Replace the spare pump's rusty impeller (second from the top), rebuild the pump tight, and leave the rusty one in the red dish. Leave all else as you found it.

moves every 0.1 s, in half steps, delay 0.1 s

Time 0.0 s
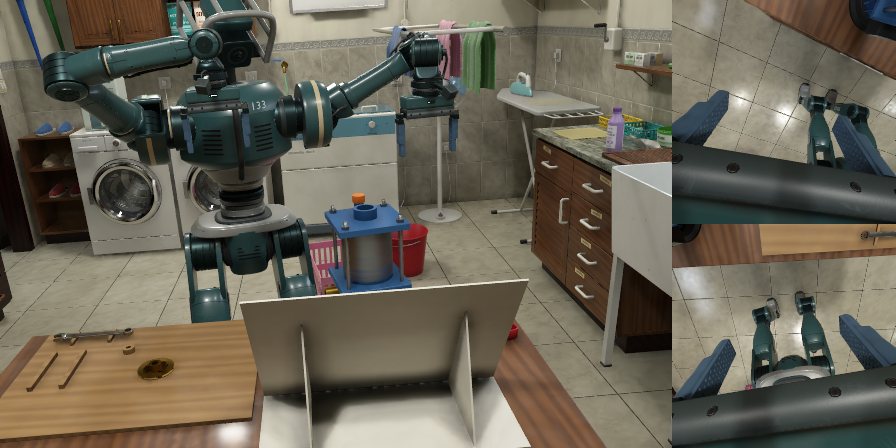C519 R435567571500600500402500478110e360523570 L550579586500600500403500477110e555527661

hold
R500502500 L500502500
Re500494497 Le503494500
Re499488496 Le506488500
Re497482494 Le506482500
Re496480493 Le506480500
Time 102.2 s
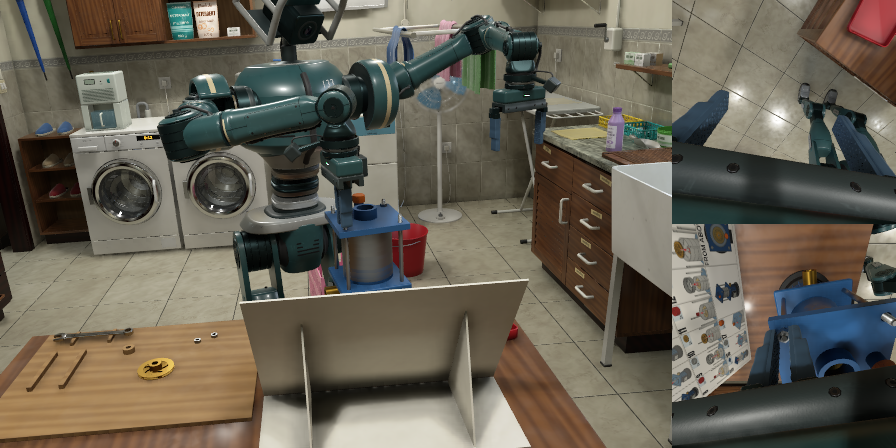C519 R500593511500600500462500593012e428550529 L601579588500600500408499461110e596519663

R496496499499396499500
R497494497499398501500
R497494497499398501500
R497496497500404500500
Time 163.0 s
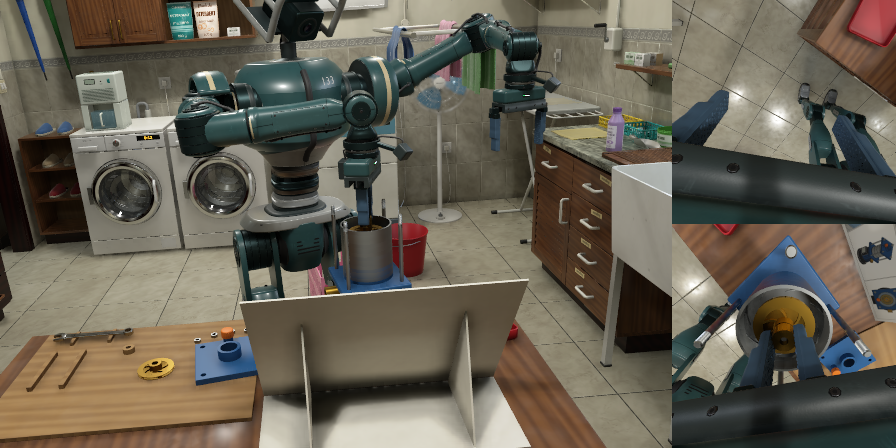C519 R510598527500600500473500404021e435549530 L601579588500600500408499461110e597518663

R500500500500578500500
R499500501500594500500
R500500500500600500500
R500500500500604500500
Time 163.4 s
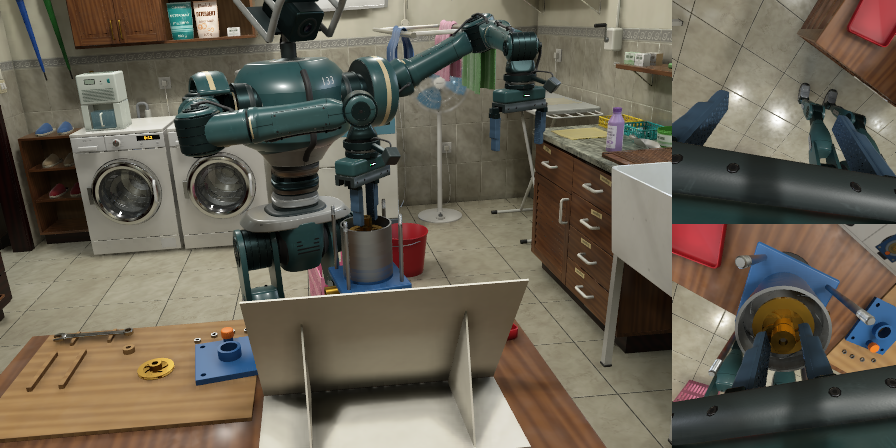C519 R510598526500600500428500431031e435549530 L601579588500600500408499461110e597518663

R500500500500606500500
R500500500500604500500
R500500500501602499500
R500500500501604499500
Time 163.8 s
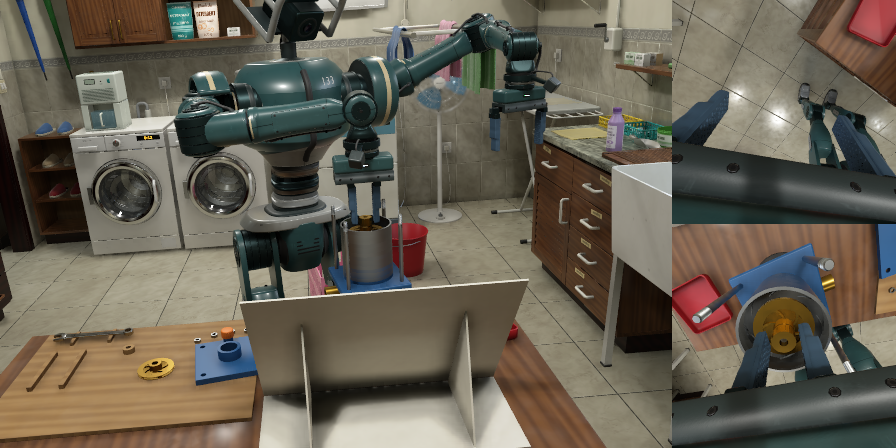C519 R510598526500600499400500502031e435549530 L601579588500600500408499461110e597518663

R500500500501604501500
R501500501501604501500
R501500501500602500500
R500500500500604500500
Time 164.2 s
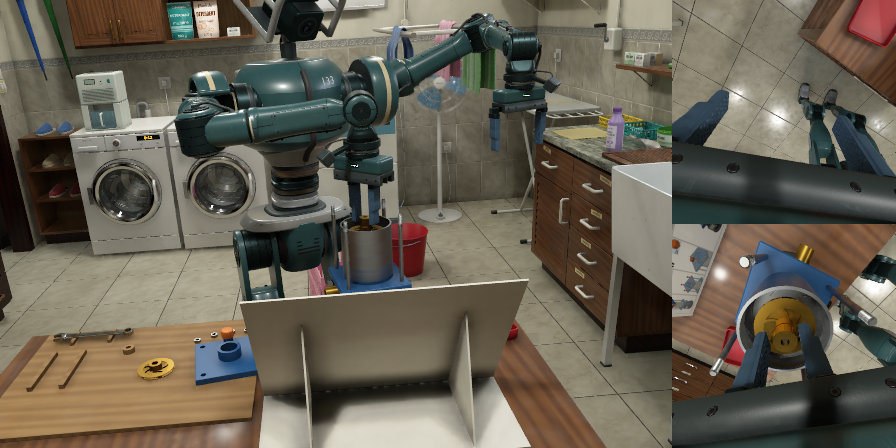C519 R510598526499600500430500572031e436549530 L601579588500600500408499461110e597518663

R499500499500604500500
R500500500500602500500
R500500500500604500500
R500500500501602501500
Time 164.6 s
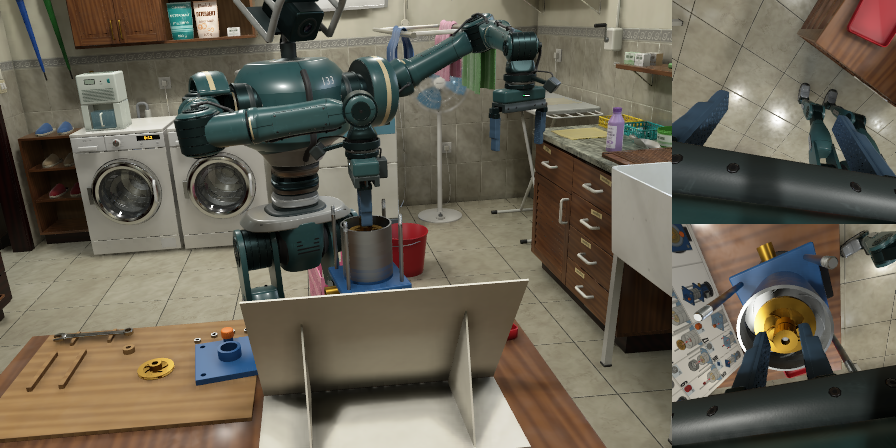C519 R510598526500600500502500600031e435549530 L601579588500600500408500461110e597518663

R500500500501604501500
R500500500500604500500
R500500500500604500500
R500500500500602500500
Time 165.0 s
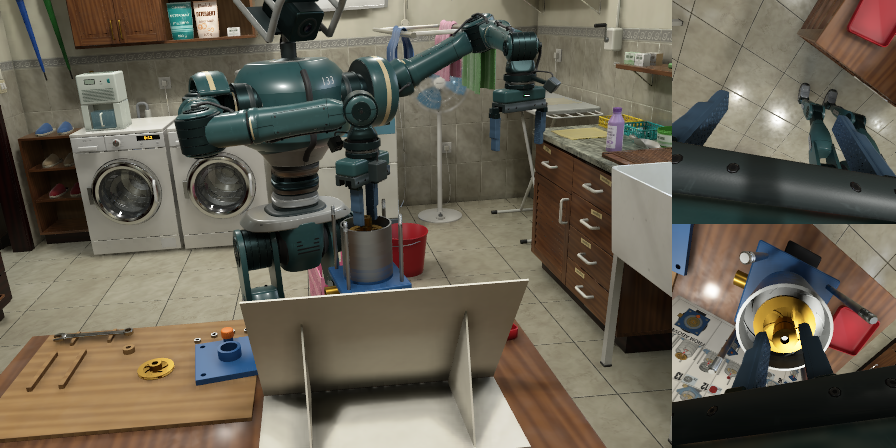C519 R510598526500600500571500570031e435549530 L601579588500600500408499461110e597518663

R500500500500604500500
R500500500500604500500
R500500500501604501500
R500500500501602501500
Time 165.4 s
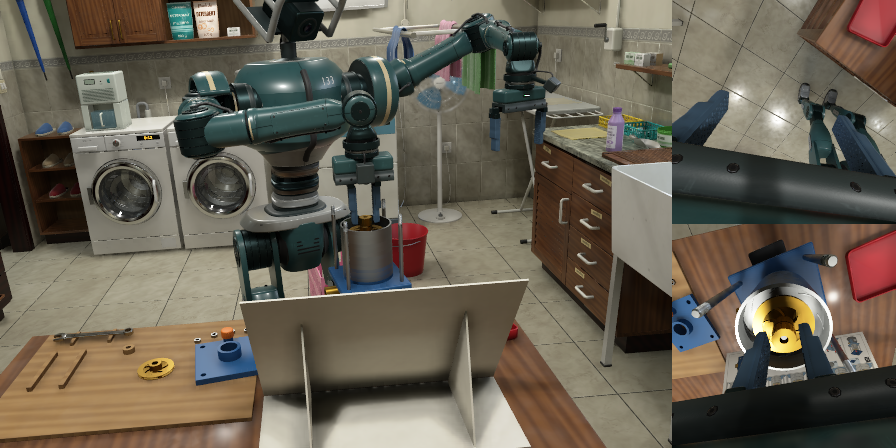C519 R510598526500600500600500500031e435549530 L601579588500600500408499461110e597518663

R500500500500604500500
R500500500500606500500
R500500500500604500500
R500500500501594501500
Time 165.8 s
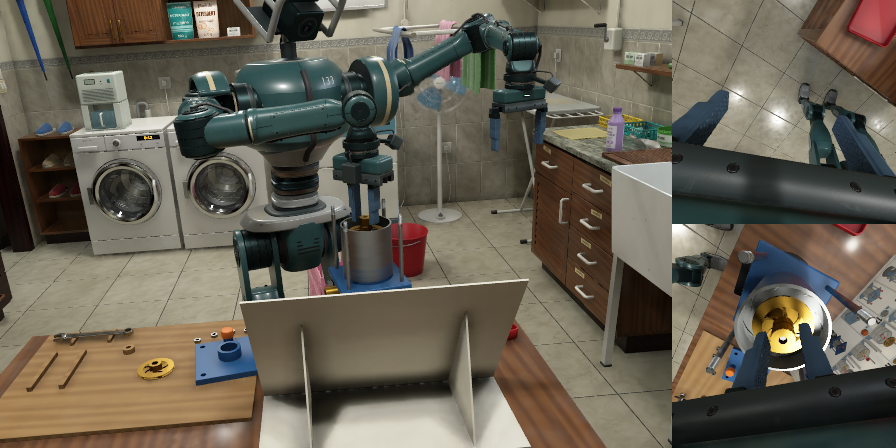C519 R510598526500600500571500429031e435550530 L601579588500600500408499461110e597518663

R500500500500560500500
R500500500500520500500
hold
hold
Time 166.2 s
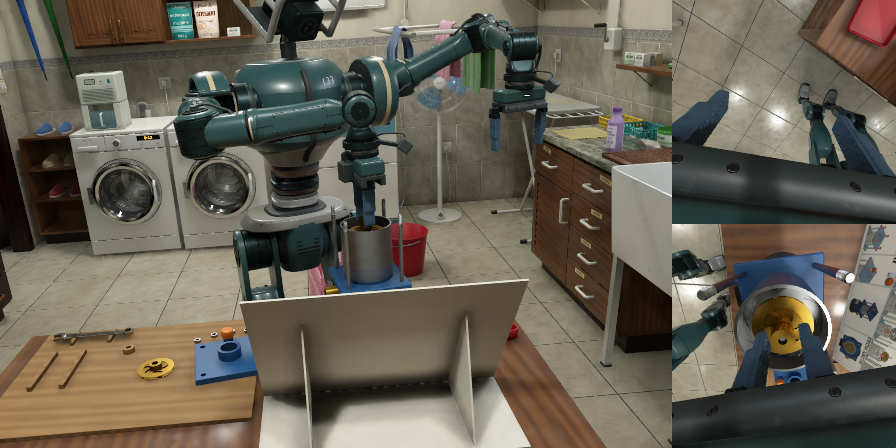C519 R510598526500600500532500405031e435550530 L601579588500600500408499461110e597518663

R500500500500476500469
R500500500500448500500
R500500500500424500500
R501500499499406499500
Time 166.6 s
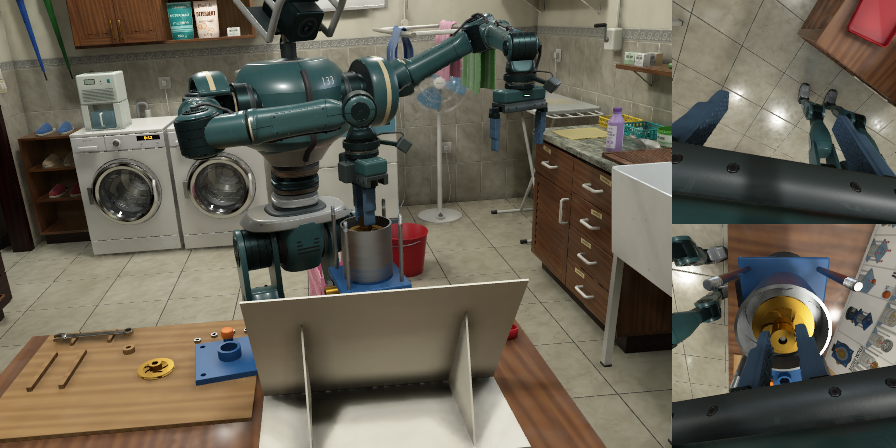C519 R510598527500600500549500413022e435550530 L601579588500600500408499461110e597518663

R501500499499398499500
R500500500499396499500
R500500500499396499500
R500500500499396499500
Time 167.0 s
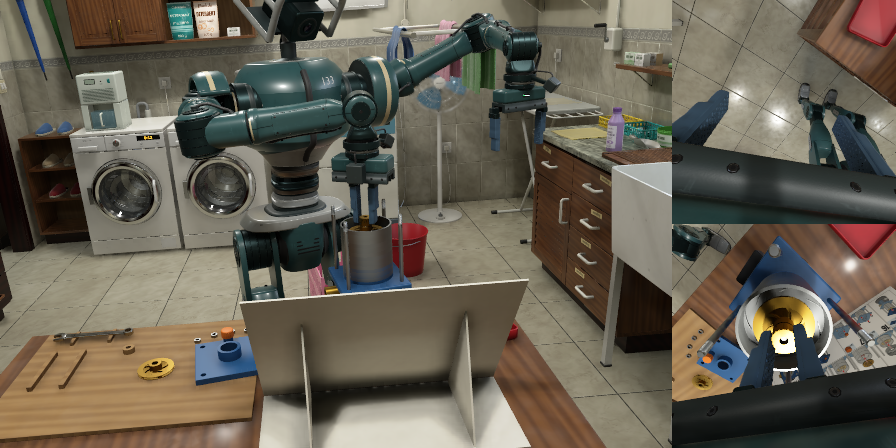C519 R510598526500600500595500468021e435550530 L601579588500600500408499461110e597518663

R500500500499398499500
R500500500500396497500
R499500499500394497500
R499500499500396497500
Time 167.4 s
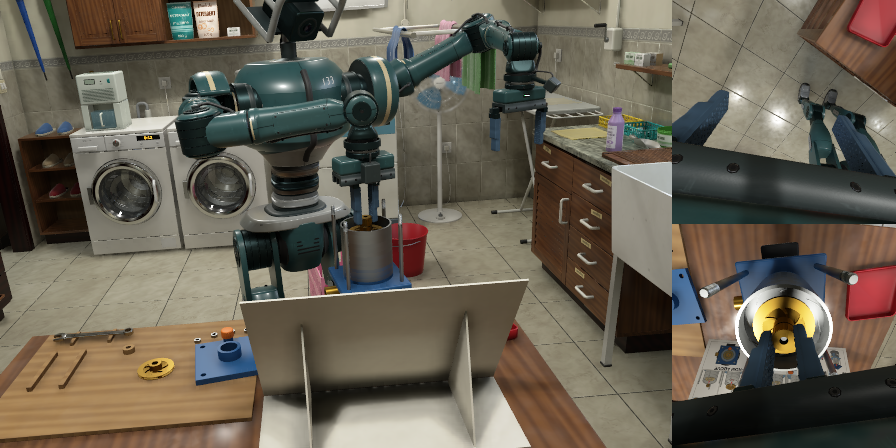C519 R510598526499600500590501544021e436549530 L601579588500600500408499461110e597518663

R499500499500396497500
R499500499500396497500
R499500499501396499500
R499500499500396500500
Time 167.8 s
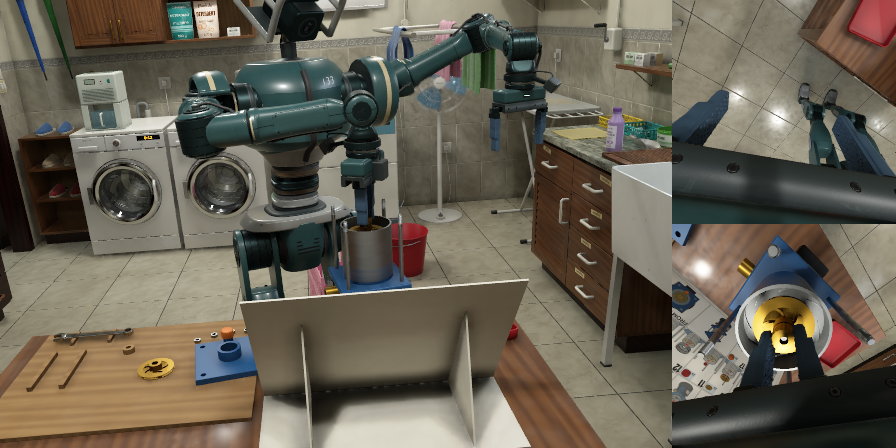C519 R510598527499600500533500595021e436549530 L601579588500600500408499461110e597518663

R499500499500398500500
R499500499501396499500
R499500499501396499500
R499500499499396499500
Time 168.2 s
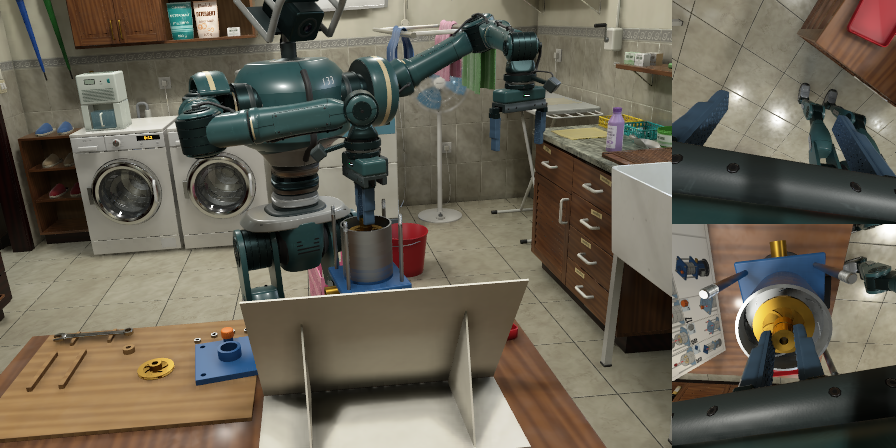C519 R510598527499600500457500590021e436549530 L601579588500600500408499461110e597518663

R499500499499396499500
R500500497500396500500
R500500497500396500500
R500500497500398497500
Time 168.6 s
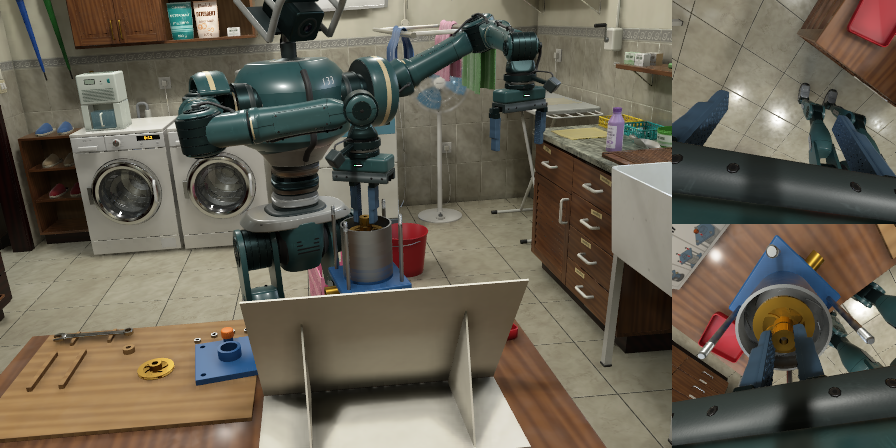C519 R510598527499600500406499534021e436549530 L601579588500600500408499461110e597518663

R500500497500398497500
R500500497499396499500
R500500497499394499500
R500500497499396499500
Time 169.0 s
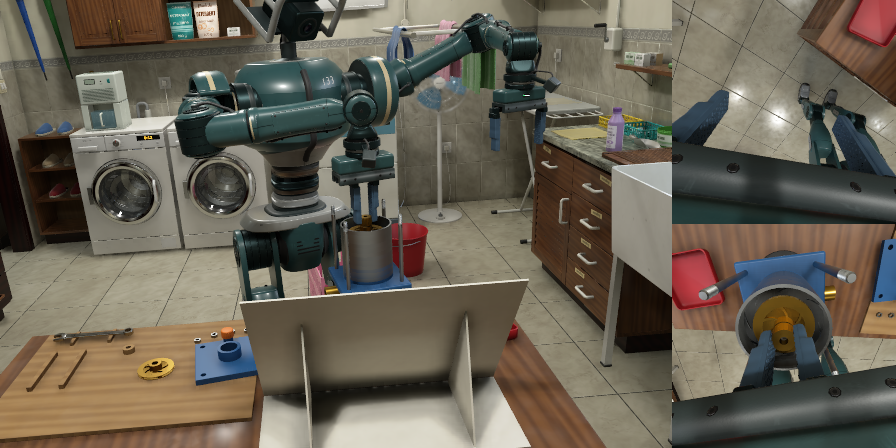C519 R510598527500600500409499458021e435549530 L601579588500600500408499461110e597518663

R500500497499396499500
R500500497500402497500
R500500497500438497500
hold
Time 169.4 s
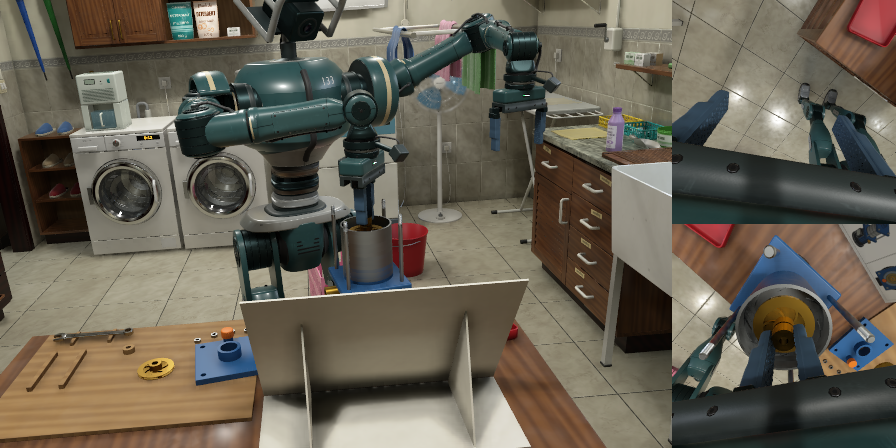C519 R510598527500600500463500407021e435549530 L601579588500600500408499461110e597518663

hold
hold
R500500497500524500510
R500500497500552500500
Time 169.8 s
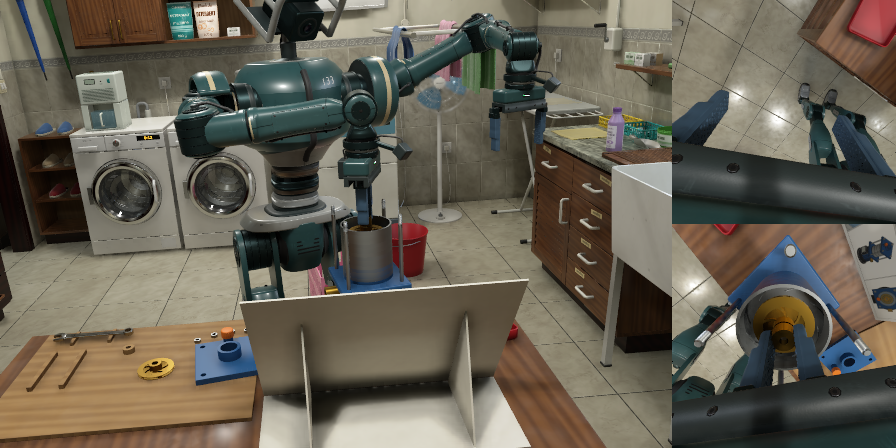C519 R510598527500600500472500404021e435549530 L601579588500600500408499461110e597518663

R500500500500576500500
R501500501500594500500
R501500501500602500500
R500500500500604500500
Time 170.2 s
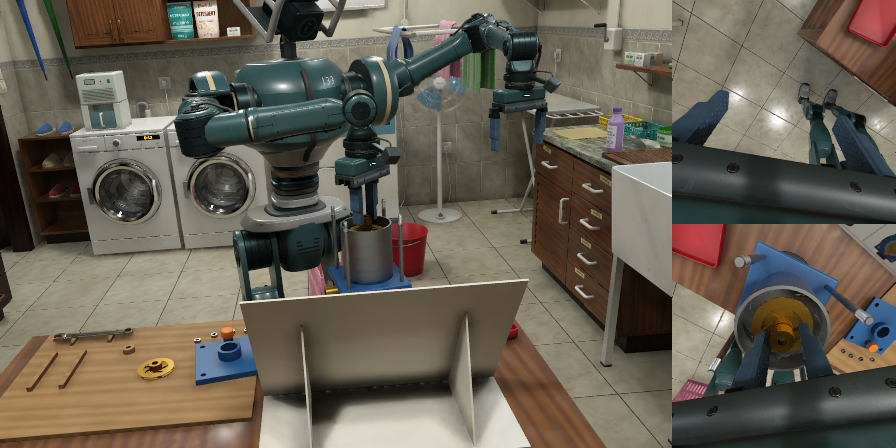C519 R510598526499600500428499431031e435549530 L601579588500600500408499461110e597518663

R500500500500604500500
R500500500500604500500
R500500500500602500500
R500500500500604500500
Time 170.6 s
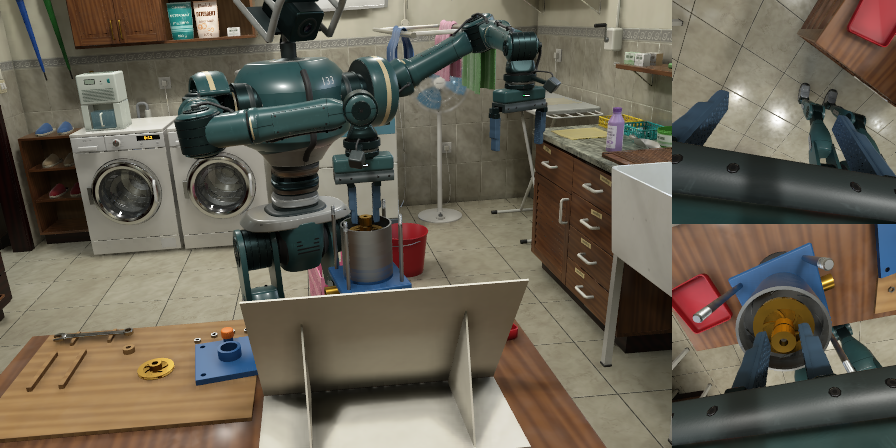C519 R510598526499600500400499502031e436549530 L601579588500600500408500461110e597518663

R500500500500606500500
R500500500500602500500
R500500500500602500500
R500500500500604500500
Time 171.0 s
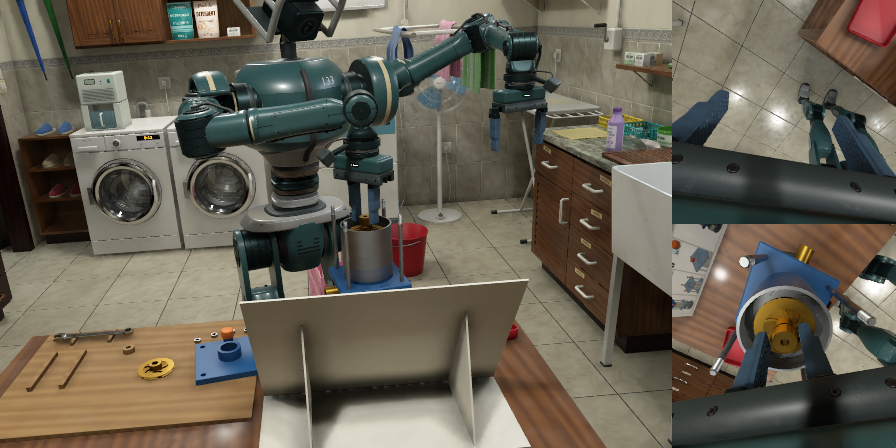C519 R510598526499600500430500572031e436550530 L601579588500600500408500461110e597518663

R500500500500604500500
R500500500500602500500
R500500500500604500500
R500500500500604500500e499494501
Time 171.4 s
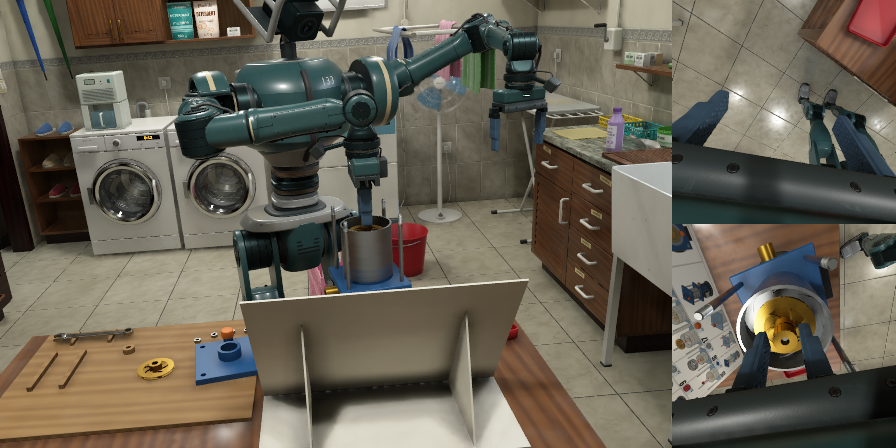C519 R510598526500600500500500600031e435550530 L601579588500600500408499461110e597518663

R500500500500604500500
R500500500500604500500
R500500500501604501500
R500500500501604501500
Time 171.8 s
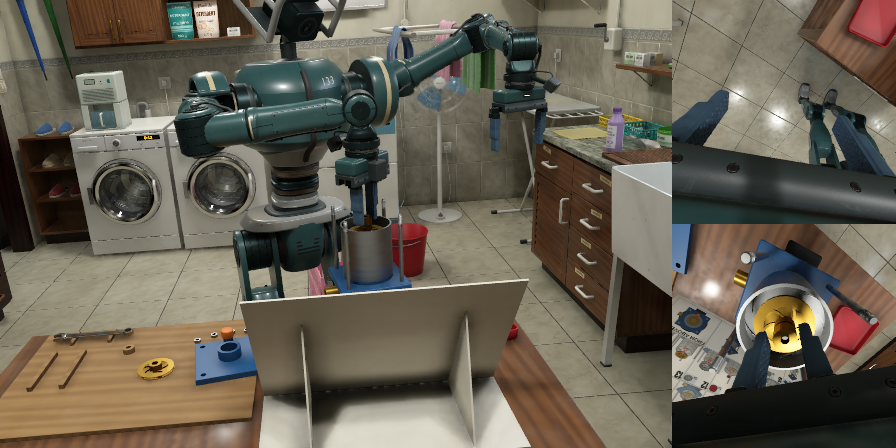C519 R510598526500600500571500570031e435549530 L601579588500600500408499461110e597518663

R501500501500604500500
R500500500500602500500
R500500500500604500500
R500500500500602500500
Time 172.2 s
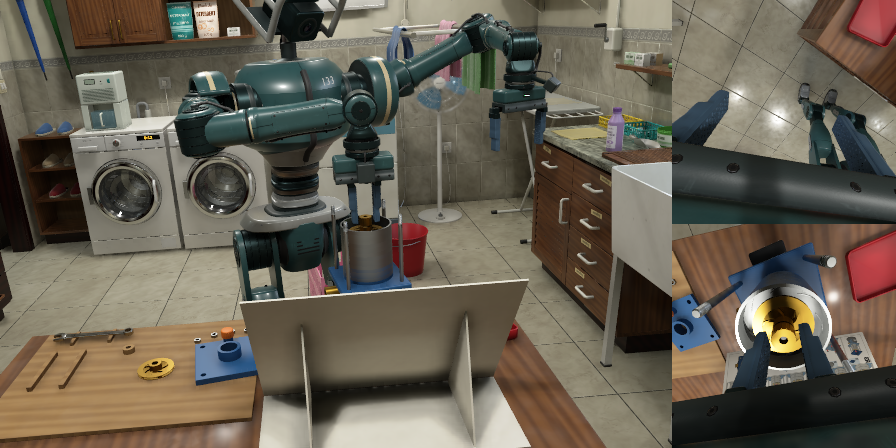C519 R510598526500600500600500500031e435549530 L601579588500600500408499461110e597518663

R500500500500604500500
R500500500501604501500
R500500500503604500500
R500500500500596500500
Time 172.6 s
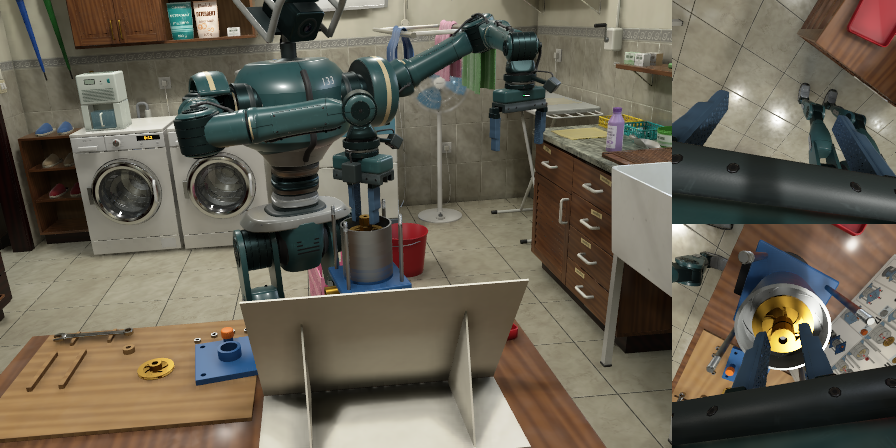C519 R510598526500600500571500429031e435549530 L601579588500600500408500461110e597518663

R500500500500560500500
R500500500500520500500
hold
hold
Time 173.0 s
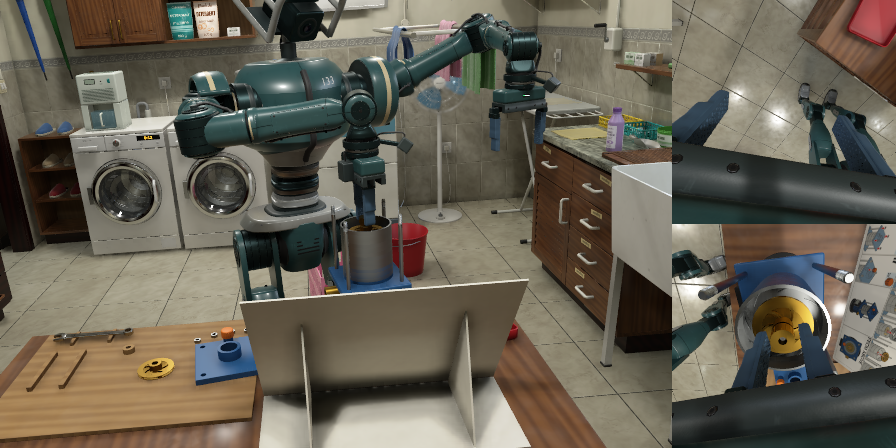C519 R510598526500600500532500405031e435549530 L601579588500600500408500461110e597518663

R500500500500476500469
R500500500500448500500
R500500500500424500500
R500500497499406499500
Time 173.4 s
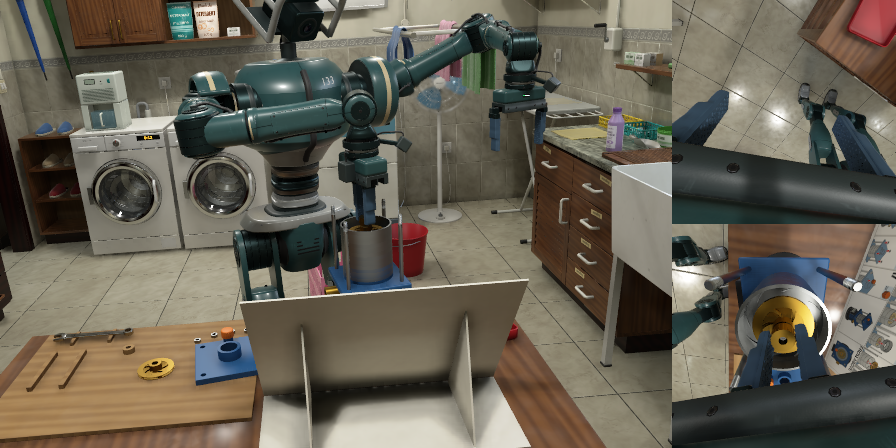C519 R510598527500600500549500413022e435549530 L601579588500600500408499461110e597518663

R500500497499398499500
R499500499499398499500
R499500499499396499500
R499500499499396499500
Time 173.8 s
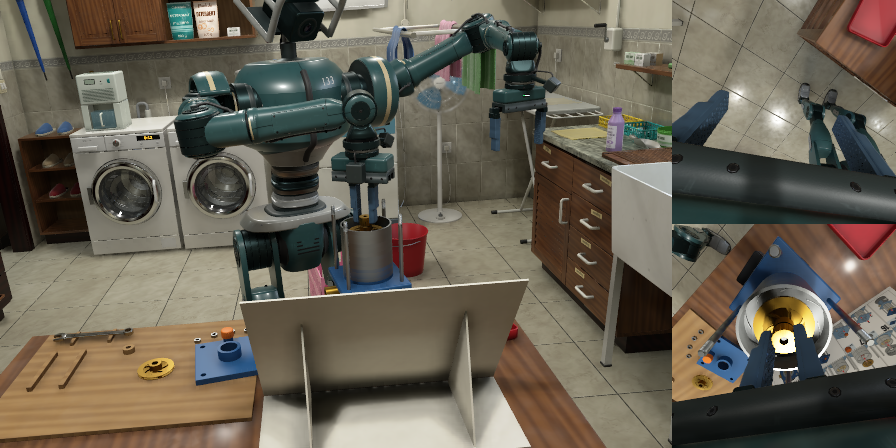C519 R510598527500600501595500468021e435549530 L601579588500600500408499461110e597518663

R499500499499396499500
R499500499499396499500
R499500499499396499500
R499500499500398497500
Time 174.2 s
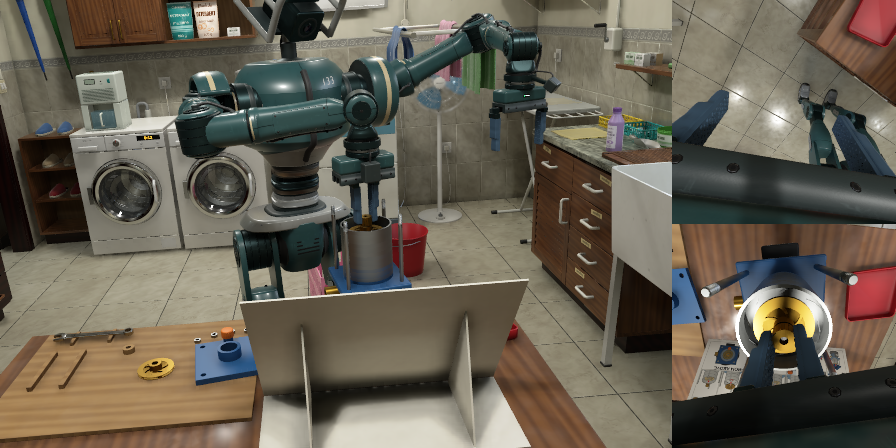C519 R510598527499600500589500545021e436549530 L601579588499600500408499461110e597518663

R499500499500396497500
R499500499500396497500
R499500499500398497500
R499500499500396497500
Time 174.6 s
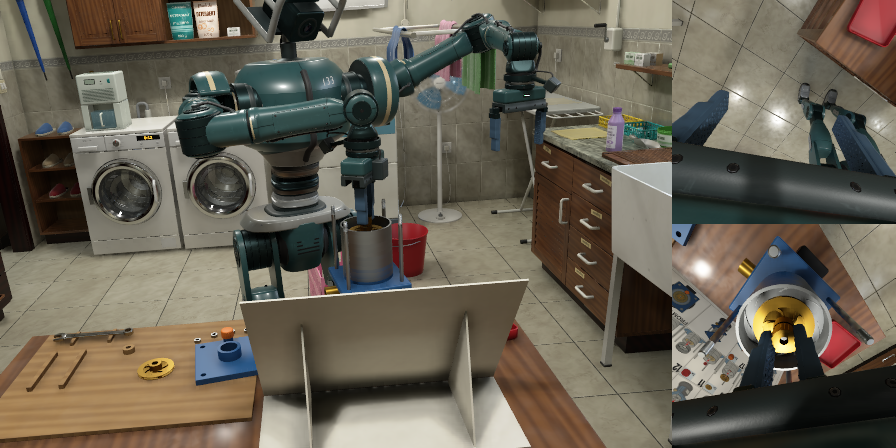C519 R510598527499600500532500595021e436549530 L601579588500600500408499461110e597518663

R499500499500396500500
R499500499500398500500
R499500499500398500500
R499500499500396500500
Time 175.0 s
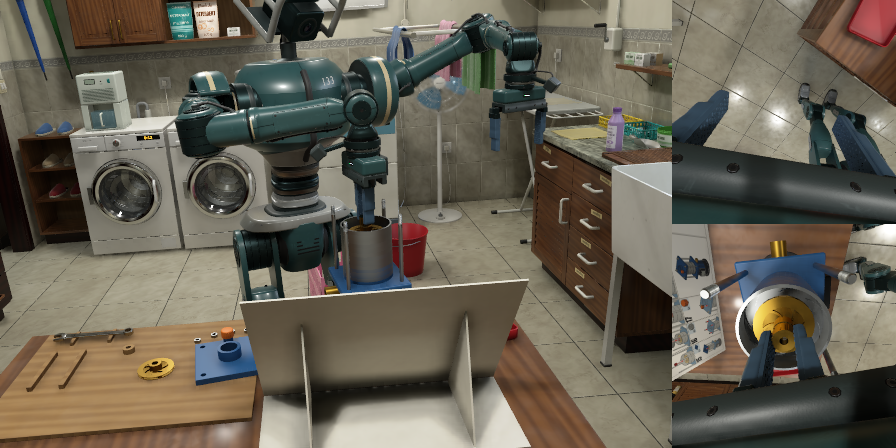C519 R510598527499600500457500590021e436549530 L601579588500600500408499461110e597518663

R499500499499396499500
R500500497499398499500
R500500497500396500500
R500500497499396499500
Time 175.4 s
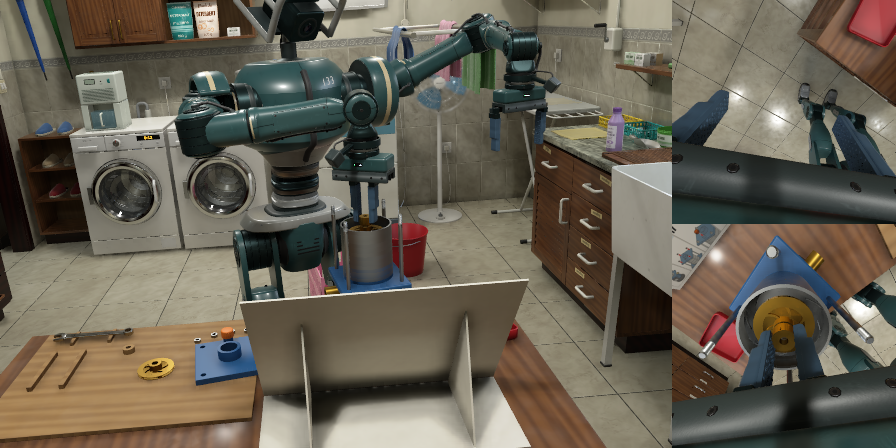C519 R510598527499600500406500534021e436549530 L601579588500600500408499461110e597518663

R500500497500398497500
R500500497500398500500
R500500497499394499500
R500500497499396499500
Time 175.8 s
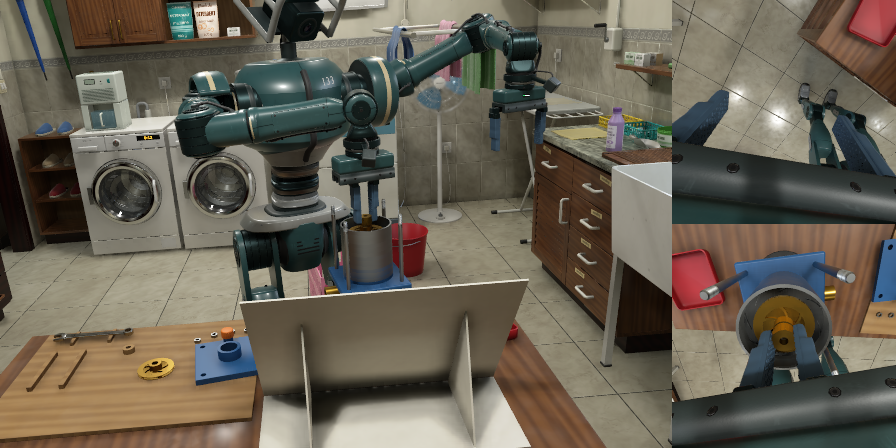C519 R510598527499600500409499458021e436549530 L601579588500600500408499461110e597518663

R500500497500398500500
R500500497499404499500
R500500497499438499500
hold
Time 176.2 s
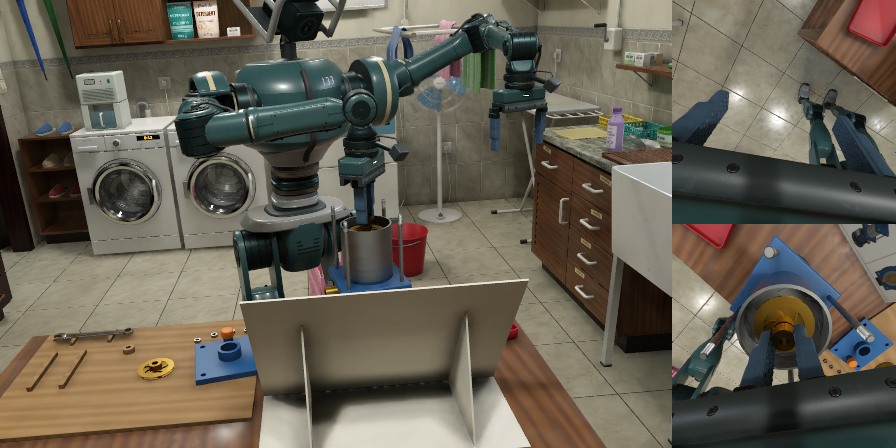C519 R510598527500600500463500407021e435549530 L601579588500600500408499461110e597518663

hold
R500500497500500500500
hold
hold
R500500497500526500510
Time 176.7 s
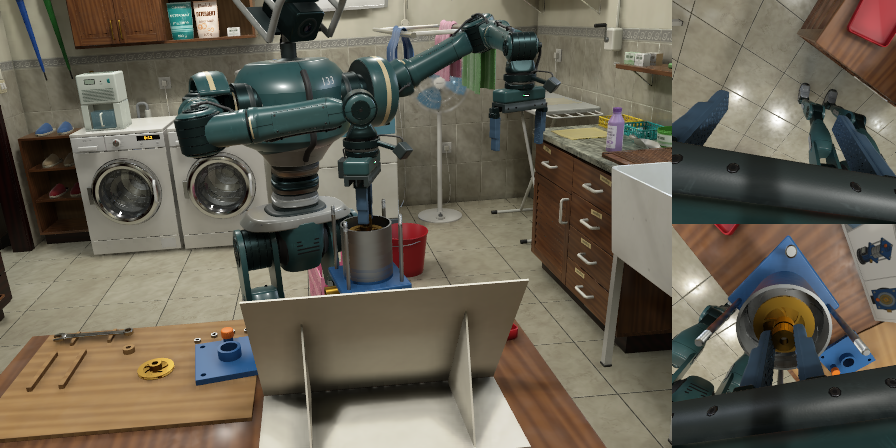C519 R510598527500600500473500404021e435549530 L601579588500600500408499461110e597518663

R500500497500554500500
R500500497500578500500
R500500500500594500500
R500500503500602500500
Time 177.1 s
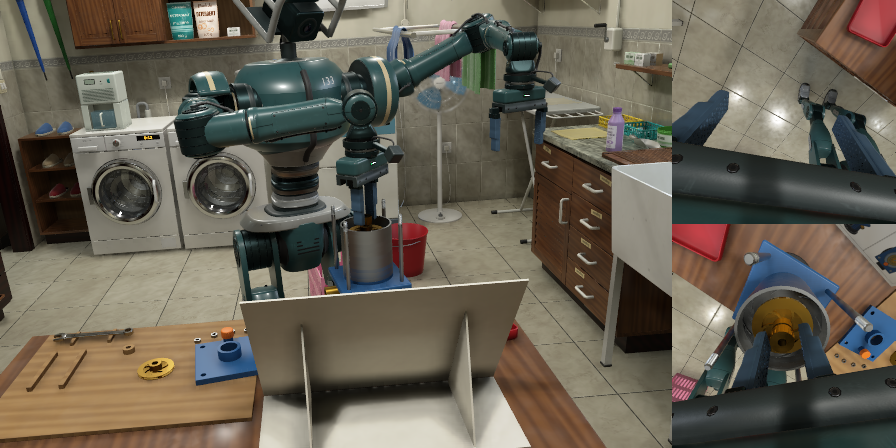C519 R510598526500600500434500424031e435549530 L601579588500600500408500461110e597518663

R501500501500604500500
R500500500500604500500
R500500500501604499500
R500500500501604499500
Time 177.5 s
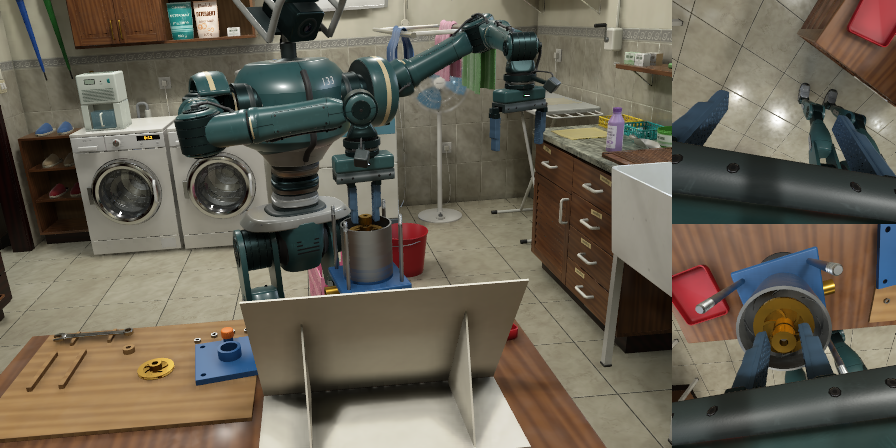C519 R510598526500600499400500492031e435549530 L601579588500600500408499461110e597518663

R500500500501604501500
R500500500501602501500
R500500500500602500500
R500500500500604500500
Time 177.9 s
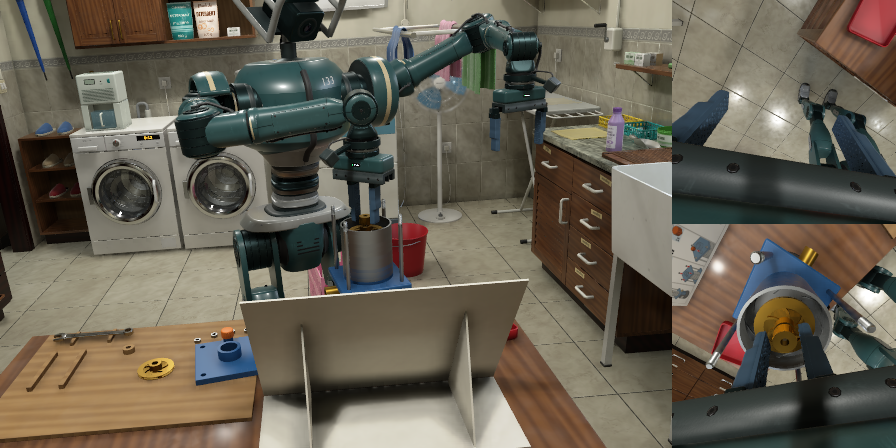C519 R510598526500600500423500564031e436549530 L601579588500600500408499461110e597518663

R500500500500604500500
R500500500500604500500
R500500500500602500500
R500500500501604501500e500494500
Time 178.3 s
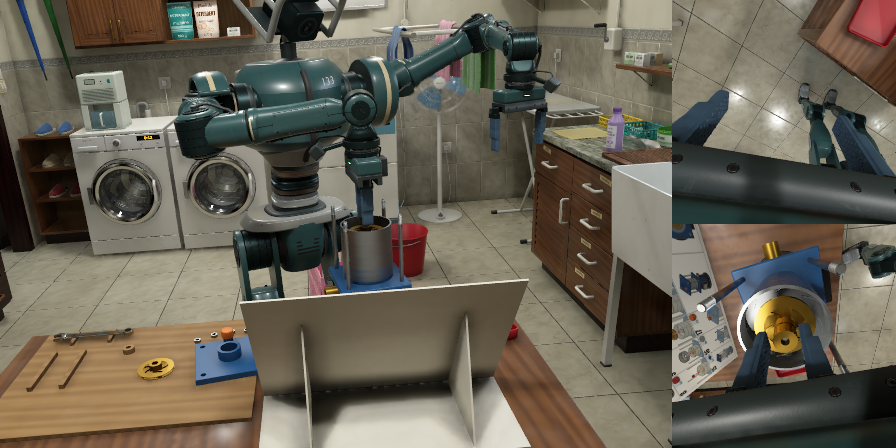C519 R510598526500600500490500600031e435550530 L601579588500600500408499461110e597518663

R500500500501604501500
R501500501500604500500
R500502500500602500500
R500500500500604500500
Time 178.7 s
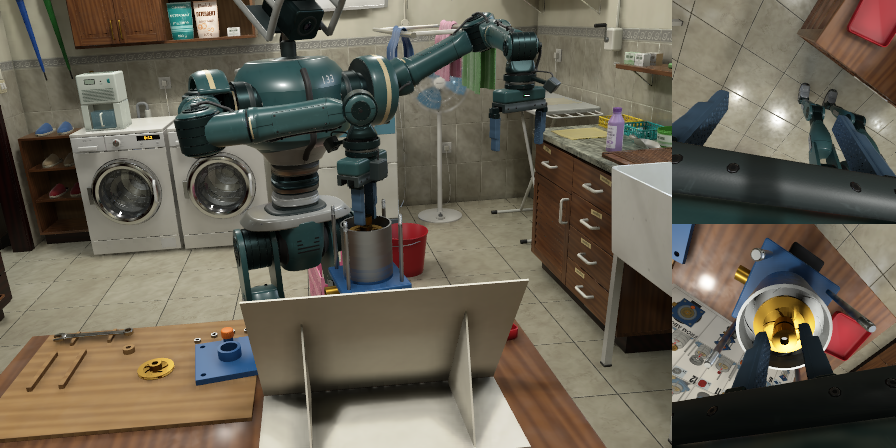C519 R510598526500600500563500577031e435549530 L601579588500600500408499461110e597517663

R500500500500604500500
R500498500501604501500
R500498500501602501500
R500500500500602500500
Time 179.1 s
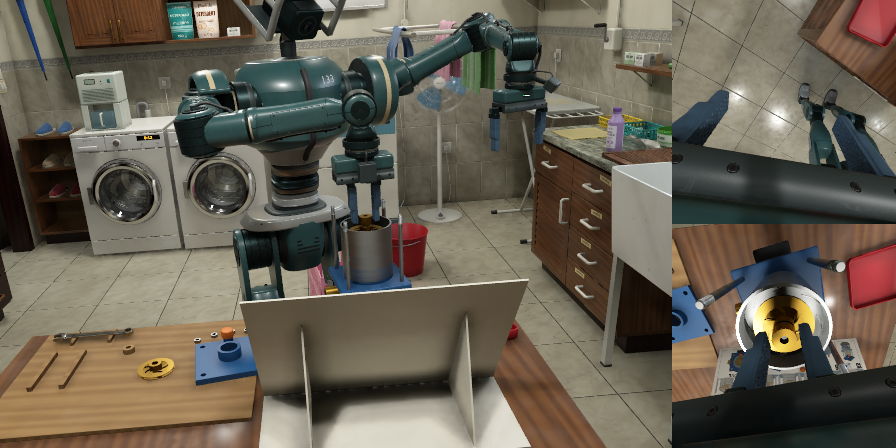C519 R510598526500600501600500510031e435549530 L601579588500600500408499461110e597518663

R500500500500594500500
R500500500500560500500
hold
hold
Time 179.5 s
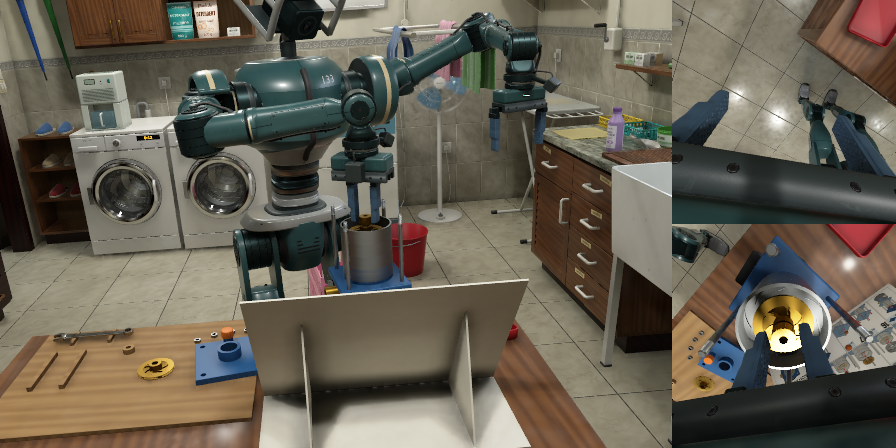C519 R510598526501600500590499456031e435549530 L601579588500600500408499461110e597518663

R500500500501500501500
hold
R500500500500500500500
R500500500500496500469
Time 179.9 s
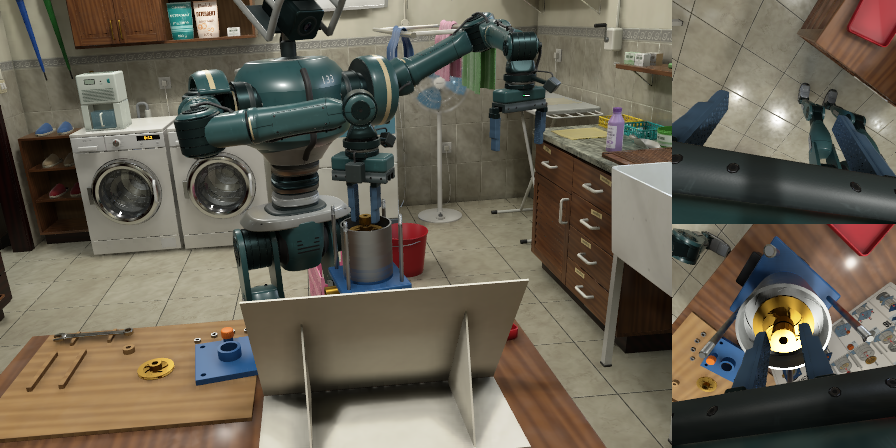C519 R510598526500600501590500456031e435549530 L601579588500600500408499461110e597518663

R500500500500476500500
R500500500500450500500
R500500500499424499500
R500500500499408499500
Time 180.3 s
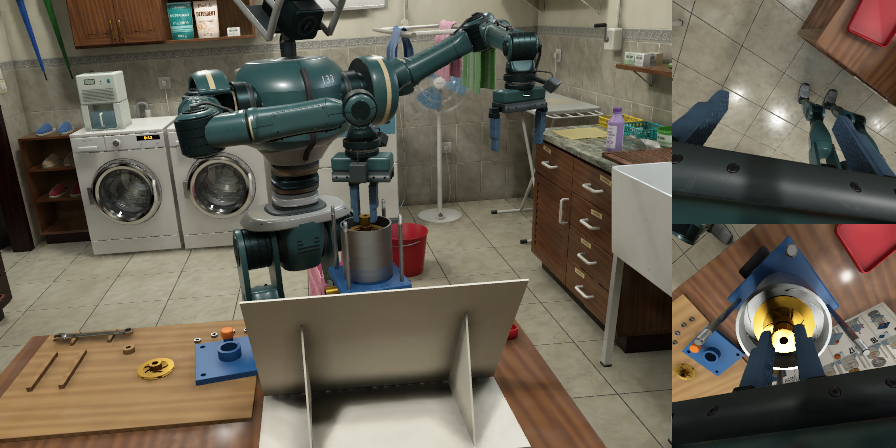C519 R510598526500600501598500481022e435549530 L601579588500600500408499461110e597517663

R500500500499398499500
R500500500499396499500
R500500500499396499500
R499500499499398499500
